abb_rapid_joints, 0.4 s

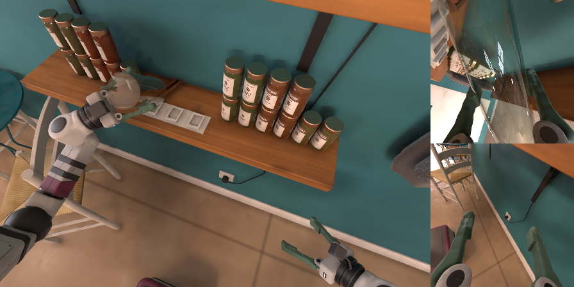R joints 16 44 60 -76 73 -82, 499 -311 832, 46 73 -50, 81 -58 -9, 100. L joints 34 25 69 -56 41 54, 631 194 1063, 70 -66 27, 43 69 58, 84. Torso joints 686. Camera 315 -125 1479, 49 18 -86, 36 -93 1
T_ROB_R: MoveAbsJ [15.8,44.2,60.0,-75.8,72.6,-81.6], vmax, fine, tool0;
T_ROB_R: g_MoveTo 100.0;
T_ROB_L: MoveAbsJ [33.5,25.0,68.5,-56.1,41.3,54.0], vmax, fine, tool0;
T_ROB_L: g_MoveTo 84.1;
Set_torso [686.5];

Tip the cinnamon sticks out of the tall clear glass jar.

T_ROB_R: MoveAbsJ [15.8,44.2,59.9,-75.8,72.6,-81.7], vmax, fine, tool0;
T_ROB_L: MoveAbsJ [36.7,25.7,68.1,-57.9,39.9,52.1], vmax, fine, tool0;
T_ROB_L: g_MoveTo 70.0;
